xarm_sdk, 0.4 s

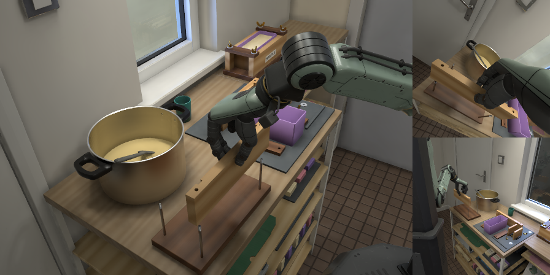R 585 -69 214, 0 -1 -100, 65 -76 1, 14, tips 20 40 148, 31 73 150, 9 73 149, -14 52 67. Base. Camera 757 498 703, -17 -78 -60, -97 24 -4
arm.set_servo_cartesian([585.5, -68.6, 213.9, 179.7, 0.1, 40.4])
arm.set_gripper_position(103)
arm.move_thumb(20.0, 40.0, 148.4)
arm.move_index(30.9, 72.9, 149.9)
arm.move_middle(8.6, 73.2, 148.9)
arm.move_ring(-14.1, 51.7, 67.5)
base.move(0.0, 0.0, 0.0)

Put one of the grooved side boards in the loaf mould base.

arm.set_servo_cartesian([586.6, -62.9, 200.0, 179.8, -0.2, 40.1])
arm.set_gripper_position(0)
arm.move_thumb(24.0, 67.3, 138.2)
arm.move_index(28.5, 57.7, 144.5)
arm.move_middle(7.5, 59.8, 142.4)
arm.move_ring(-13.6, 51.1, 67.7)
